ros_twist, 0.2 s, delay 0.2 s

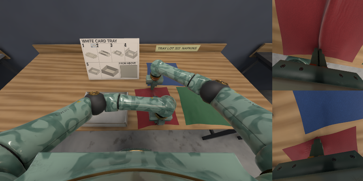R 558 -122 14, 1 1 -100, -1 -100 -1, 0. L 306 -123 13, 0 0 -100, 0 -100 0, 2. Base. Head 0 54. Camera 136 0 570, 58 0 -81, 0 -100 0

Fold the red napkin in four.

right_twist: {linear: {x: -0.015, y: 0.017, z: 0.014}, angular: {x: 0.00, y: 0.00, z: 0.00}}
right_gripper: {position: 0.028}
left_twist: {linear: {x: 0.000, y: 0.000, z: 0.000}, angular: {x: 0.00, y: 0.00, z: 0.00}}
left_gripper: {position: 0.003}
cmd_vel: {linear: {x: 0.000, y: 0.000}, angular: {z: 0.00}}
head: {pan: 0.00, tilt: 0.00}
